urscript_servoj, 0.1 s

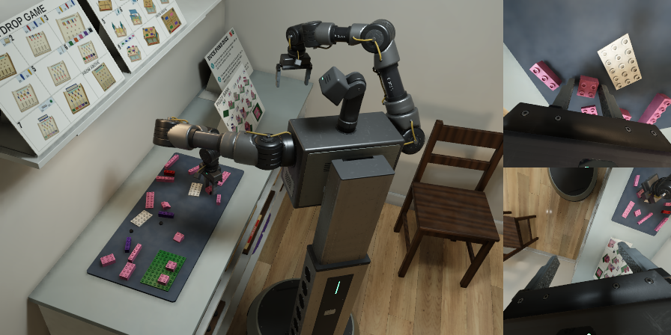R joints 155 -14 -133 84 -24 67 -155, 453 60 1299, 0 0 -100, 0 100 0, 110. L joints 83 61 -118 116 -60 -18 77, 379 402 829, 0 0 -100, 90 44 0, 46. Torso joints 788. Base. Camera -1102 649 2266, 73 -21 -66, -22 -97 6
servoj([2.7025, -0.2472, -2.3190, 1.4635, -0.4267, 1.1709, -2.6990]) # right
rq_move(0) # right
servoj([1.4424, 1.0589, -2.0574, 2.0241, -1.0451, -0.3127, 1.3518]) # left
rq_move(149) # left
set_torso([0.788])
set_base([0.000, 0.000, 0.0000])

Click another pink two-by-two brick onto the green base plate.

servoj([1.4415, 1.0589, -2.0566, 2.0230, -1.0450, -0.3123, 1.3507]) # left
rq_move(242) # left
set_base([0.000, 0.000, -0.0001])
